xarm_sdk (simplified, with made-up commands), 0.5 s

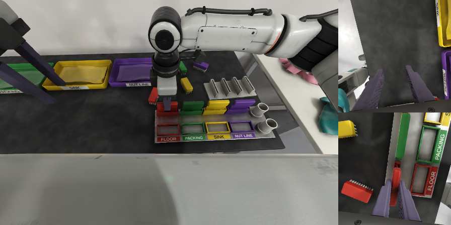R 389 8 88, 0 0 -100, -100 -4 0, 15. L 347 311 221, 0 0 -100, 100 1 0, 50. Base. Head 0 60. Camera 137 0 465, 50 0 -87, 0 -100 0
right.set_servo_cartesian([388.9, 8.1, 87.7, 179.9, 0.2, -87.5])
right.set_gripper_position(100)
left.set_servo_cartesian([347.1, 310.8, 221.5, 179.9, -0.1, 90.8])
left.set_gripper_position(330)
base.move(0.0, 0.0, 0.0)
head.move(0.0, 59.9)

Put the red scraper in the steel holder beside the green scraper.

right.set_servo_cartesian([388.8, 8.0, 84.9, 179.9, 0.3, -87.5])
right.set_gripper_position(345)
left.set_servo_cartesian([347.3, 310.9, 221.4, 179.9, -0.1, 90.8])
